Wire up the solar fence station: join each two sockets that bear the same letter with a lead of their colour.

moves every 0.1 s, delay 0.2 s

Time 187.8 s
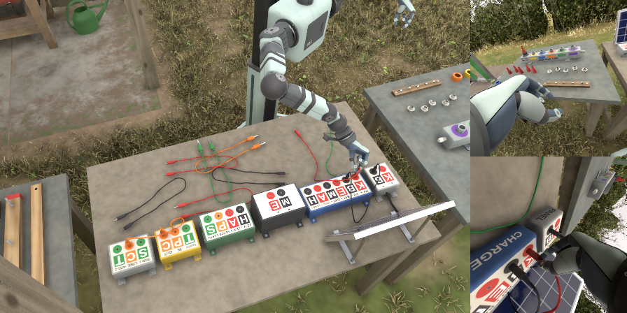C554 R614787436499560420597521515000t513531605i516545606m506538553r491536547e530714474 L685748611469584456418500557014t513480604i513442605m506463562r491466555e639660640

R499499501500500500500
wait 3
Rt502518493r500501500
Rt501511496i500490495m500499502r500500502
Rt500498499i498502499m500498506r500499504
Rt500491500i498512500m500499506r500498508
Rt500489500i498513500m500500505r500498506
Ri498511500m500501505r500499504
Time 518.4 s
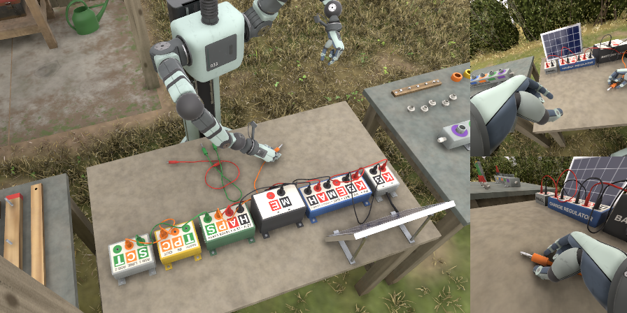C554 R540808473549570551573499432015t514519604i513558605m505536562r491534556e461720455 L593747547459584464435500576014t513479604i513442605m505463562r492466556e558662577

R497500501499500500500t499504500i500496500
R498500500t499504500i500496500
Rt498504500i500496500
Rt498504500i500495500
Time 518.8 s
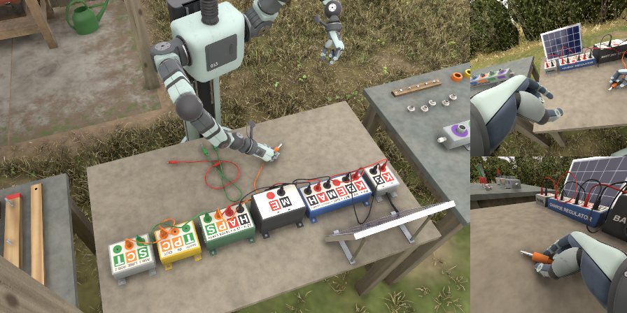C554 R540808473549571551573497432008t514524605i513553605m505536562r491534556e460720455 L593747548459584464435500576014t513479604i513442605m505463562r492466556e558662577

Rt498505500i500495500
Rt499506499i501495499
Rt500512496i502489496m500500498r500500498
Rt500518493i503483493m500500497
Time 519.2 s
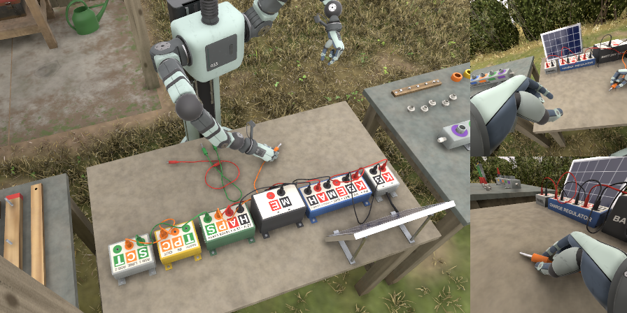C554 R540808473549571551573497432005t514526605i513551606m505536562r491534556e460720455 L593747548459584464435500576014t513479604i513442605m505463562r492466556e558662577

Rt500518493i503483493r500500497
R499498500t500518494i503483493m500500497
R499495500r500500498
R499493500t500513496i501487495m500500497r500500498
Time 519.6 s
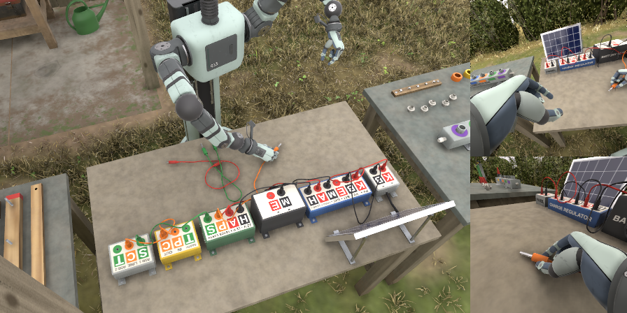C554 R539808473549571551573497432003t514527604i514550606m505537559r491534553e460720455 L593747547459584464435500576014t513479604i513442605m505463562r492466556e558662577

R499493501t500508498i500492497r500500498
R499495501m500500497r500500498
Rr500501498
Rt501509497m500500498r500501498
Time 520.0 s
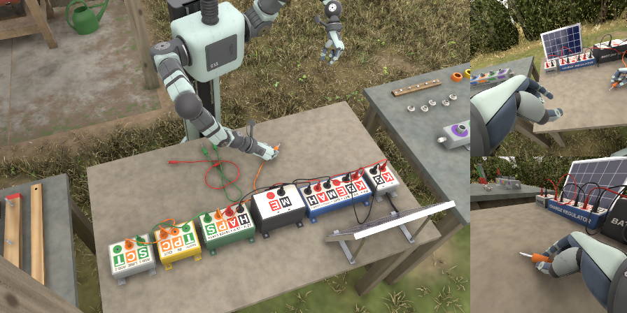C554 R540806473549571550573497432004t513526605i513550605m505537556r491534550e460718455 L593747547459584464435500576014t513479604i513442605m505463562r492466556e558662577

hold
R499498500t501511497i501490497m500501499r500501498
R498492500t502513496i502488496m500501499
R497486499r500501499
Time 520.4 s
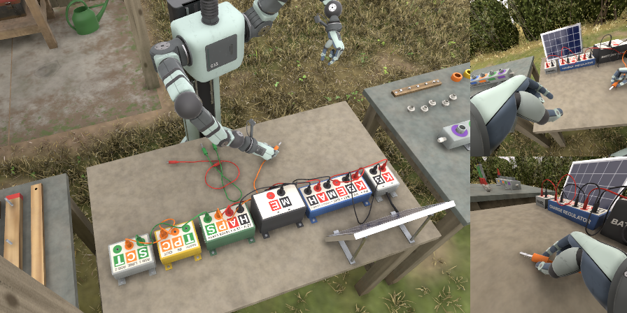C554 R540806473549571551573497432004t513527605i513550605m506537554r491535548e460718455 L593747547459584464435500576014t513479604i513442605m505463562r492466556e558662577

R495481497499499501500i502487496
R493478495497498502500
R489476492495496504500
R485475488492495506500
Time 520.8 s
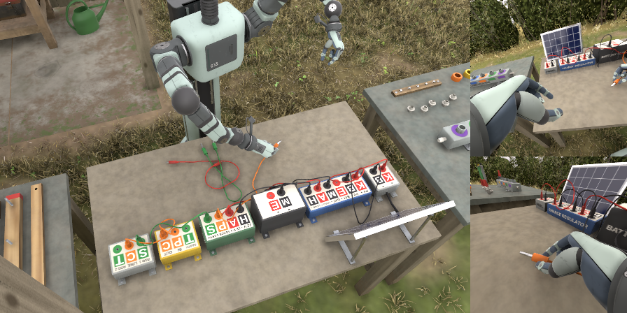C554 R538798472548572550574497433004t514527605i513550606m506538553r491536547e457710455 L593747547459584464435500576014t513479604i513442605m505463562r492466556e558662577

R480472482490493507500
R474472478488492508500
R470474475487492509500
R468477472487491509500
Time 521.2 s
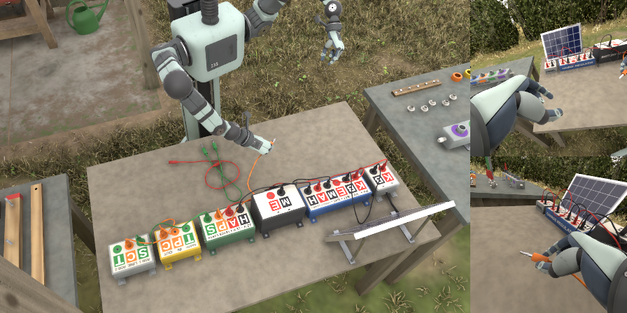C554 R530787464535583543581496441004t515527605i513550606m506538553r491536547e451694459 L593747547459584464435500576014t513479604i513442605m505463562r492466556e558662577

R467480470486491508500
R466483470486491507500
R465485470485491507500
R465487469485492507500
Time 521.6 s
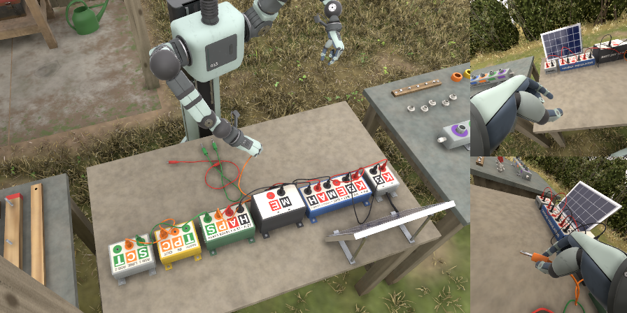C554 R515779451520594528588496452004t515527605i513550606m506538553r491536547e443681465 L593747547459584464435500576014t513479604i513442605m505463562r492466556e558662577

R465488469485492506500
R464490469485491505500e482492506
R464491469484491505500e483494504
R464493469484492505500e485495503
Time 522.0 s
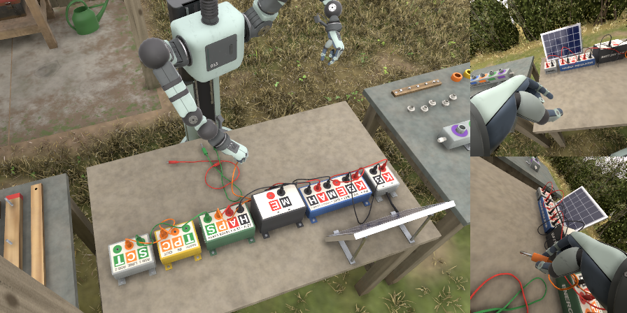C554 R500774437509599508594495465004t515527605i513550606m506538553r491536547e435676469 L593747547459584464435500576014t513479604i513442605m505463562r492466556e558662577

R464494469484492504500
R464495469484492503500
R465496468484492503500
R464498468484492503500t499512496i502487495
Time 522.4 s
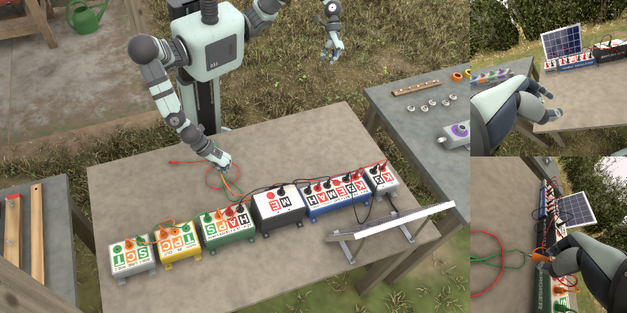C554 R484771423503599485597494478004t515527605i513550606m506538553r491536547e428674470 L593747547459584464435500576014t513479604i513442605m505463562r492466556e558662577

R464499467484491502500
R464500467483491501500
R465502467483492500500
R465503467483492500500
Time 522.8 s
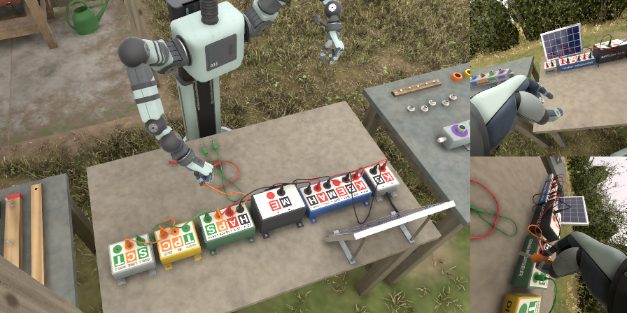C554 R468771408503592462600494492004t513526605i513550605m506538553r491536547e421677468 L593747547459584464435500576014t513479604i513442605m505463562r492466556e558662577

R466505466484492499500t502513497
R467507465484492498500t501515495i502487495
R470512465484492498500
R474515466485493498500t501517494i503484494
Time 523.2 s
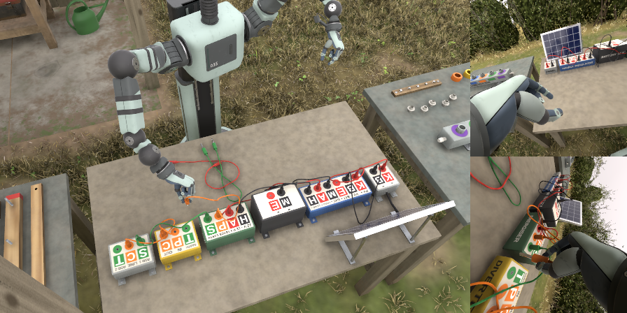C554 R454773392510580441600492506004t513527605i513550605m506538553r491536547e411688463 L593747547459584464435500576014t513479604i513442605m505463562r492466556e558662577

R482516472490496498500t501519493i503482492
R490515480495498499500t502521492i504479491
R497509490t501519493i503481492m500500499
R500502498499500500500t501517494i503484494r500500499
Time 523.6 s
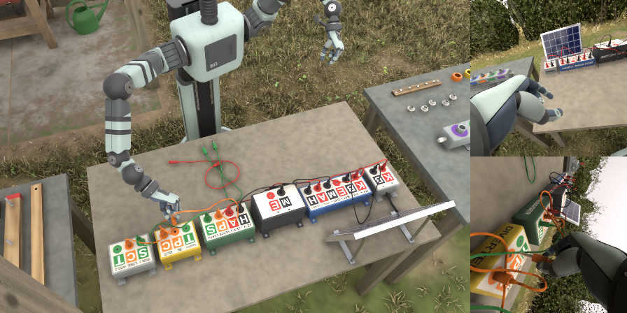C554 R445780379516570431599492514004t513527604i513550605m506538553r491536547e407704457 L592747547459584465435500576014t513479604i513442605m505463562r492466556e558662577

Rt501513496i499488495
Ri494490496
hold
hold
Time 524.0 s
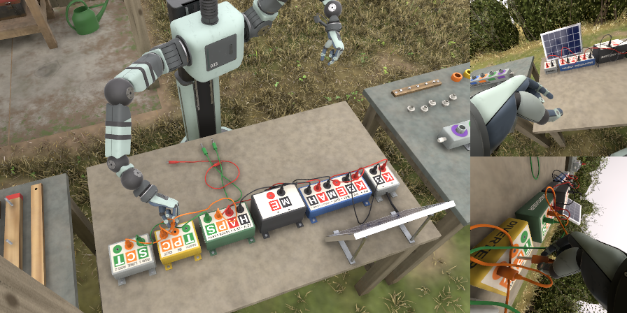C554 R445780378516570430599492514004t511527604i515550606m506538552r491536546e407705457 L592747547459584464435500576014t513479604i513442605m505463562r492466556e558662577

hold
R501499502
hold
R500499502
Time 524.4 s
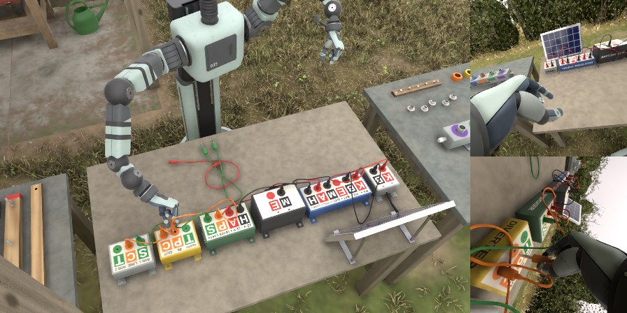C554 R445781378516570430599492514004t512527604i514550606m506538552r491536546e407705457 L592747547459584465435500576014t513479604i513442605m505463562r492466556e558662577

hold
hold
R499501502500500497500
R499503503499500494500
R498504503499500493500
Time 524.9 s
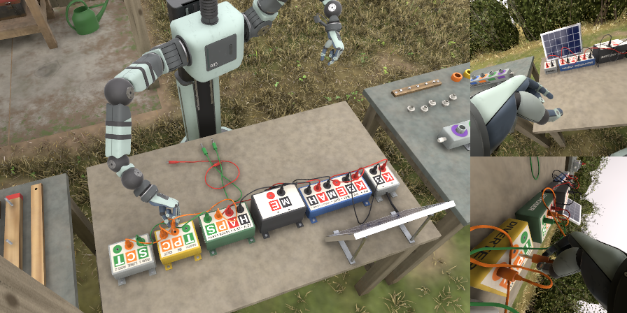C554 R446781378517570430599491514004t512527604i514550606m506538552r491536546e406706457 L593747547459584465435500576014t513479604i513442605m505463562r492466556e558662577

R497503502499500494500
R498502502499500496500
hold
hold
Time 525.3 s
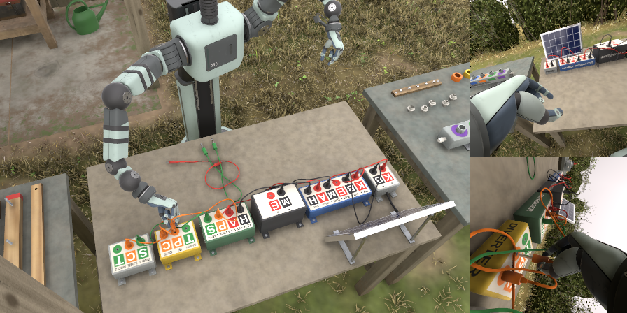C554 R445783379522567429597483515004t512527604i514550606m506538552r491536546e403711457 L592747547459584465435500576014t513479604i513442605m505463562r492466556e558662577

hold
hold
R500499501501500500500
hold
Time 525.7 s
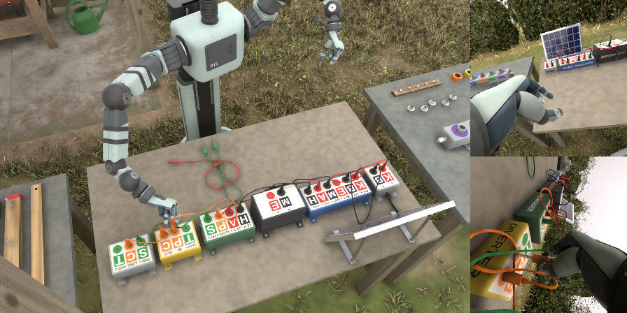C554 R445783379523567429597483515004t512527604i514550606m506538552r491536546e403711457 L592747547459584465435500576014t513479604i513442605m505463562r492466556e558662577

R500501501
R500504501
R500506502
hold
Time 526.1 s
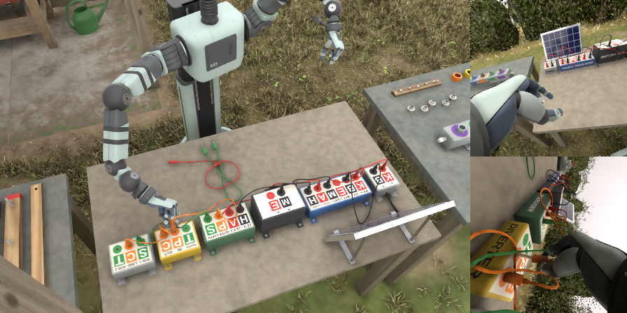C554 R445784379523568430597482514004t512527604i514550606m506538552r491536546e403712456 L592747547459584465435500576014t513479604i513442605m505463562r492466556e558662577

R500500501
hold
hold
R500501502501500500500
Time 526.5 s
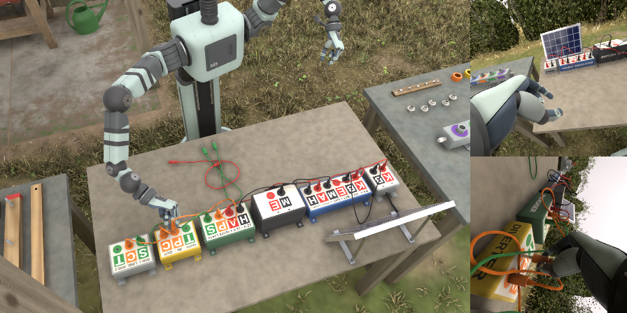C554 R445785379523568430597482514004t512527604i514550606m506538552r491536546e403712456 L592747547459584465435500576014t513479604i513442605m505463562r492466556e558662577

R500503501
R499503501501500499500
R499502501501500498500
R499502501501500497500
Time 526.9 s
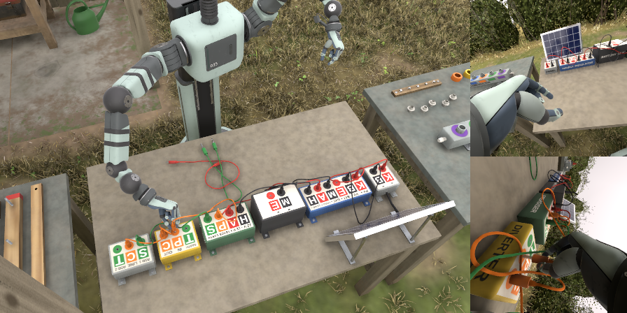C554 R445786379523568431597482514004t512527604i514550606m506538552r491536546e403714456 L592747547459584465435500576014t513479604i513442605m505463562r492466556e558662577

R499502502500500497500
R499502502500500497500t503515495i502485494
R499503501t503518494i502482493
R499504501501500498500t504520493i503480492
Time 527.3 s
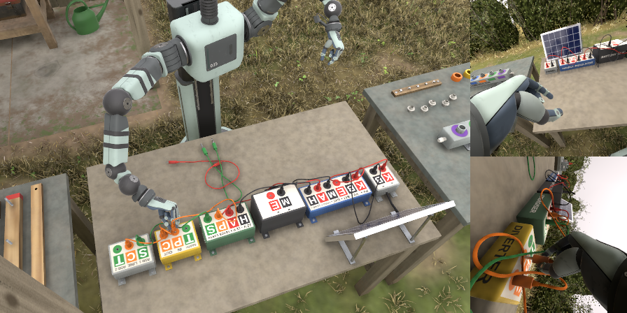C554 R445787379526567431596477514004t511527604i514550606m506538552r491536546e402717456 L592747547459584464435500576014t513479604i513442605m505463562r492466556e558662577

R499505501501500497500t505522491i504478490
R499506501t506524490i505476488
R500505501t506526489i505475487
R500504501
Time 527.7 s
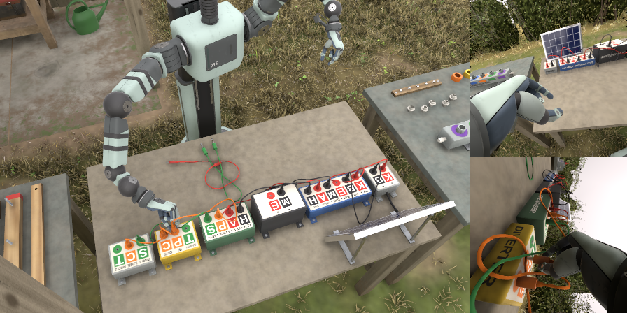C554 R444788379528567432596474514003t509528604i514550606m506538552r491536546e402720456 L592747547459584465435500576014t513479604i513442605m505463562r492466556e558662577

R499505502i505475488
R499502501
R499499501
hold
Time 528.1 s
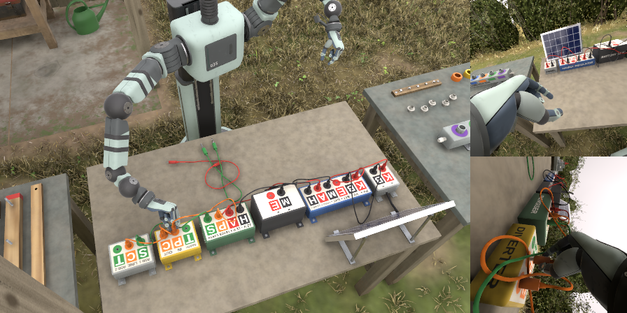C554 R445789379528567431596474514003t508528604i513550605m506538552r491536546e402721456 L593747548459584464435500576014t513479604i513442605m505463562r492466556e558662577

hold
R499499501t506523491i504477490
Rt507526489i505475488
Rt507525489
R500499501t506518493i503482492m500500502r500499502
R500498501t504505498i500495497m500499504r500499505
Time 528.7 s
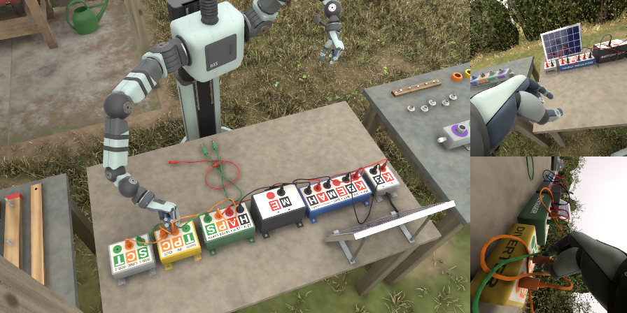C554 R445789379528567432596474514003t509528604i513550606m506538552r491536546e402720456 L592747547459584465435500576014t513479604i513442605m505463562r492466556e558662577

Rt503495500i498505499m500499508r500499506
R500499502500500501500t502494501i495507500m500501506r500499505
R501497501499500507500t503494501i497506500m500500505r500499506
R502494501498500513500t501497500r500499505
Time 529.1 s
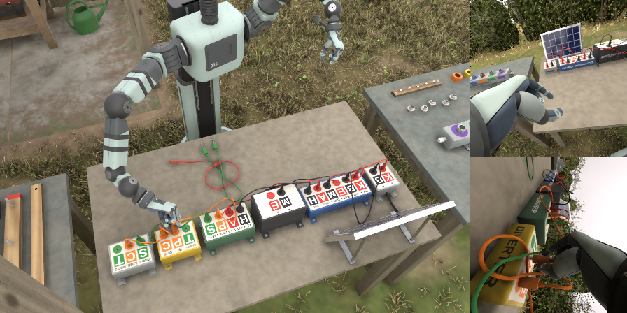C554 R444789379528568432596475514008t512525604i514554605m506537559r491534552e402719456 L592747547459584465435500576014t513479604i513442605m505463562r492466556e558662577

R502492501497500515500t500499500i499500500m500500502e512471500
R501492501497500516500i500499500m500500501
R501493500498500516500
R501493500498500516500r501501499
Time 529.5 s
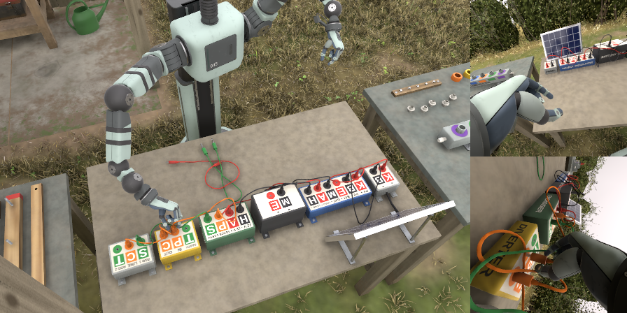C554 R445786379514569429599495514012t513522605i512557605m506537562r491533557e407708456 L592747547459584465435500576014t513479604i513442605m505463562r492466556e558662577

R501494500498500516500
R501494501498500515500
R500496501498500510500
hold
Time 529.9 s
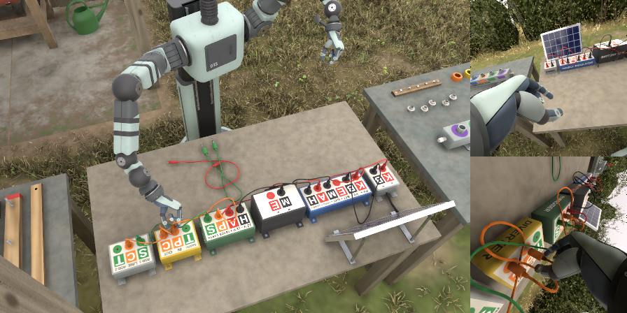C554 R445784378497569427597519514012t513522605i512557605m506537562r492534556e417698456 L592747547459584465435500576014t513479604i513442605m505463562r492466556e558662577

hold
Rr499499500
R500499501t500502500i500498500
R502499501t500506500i501495500
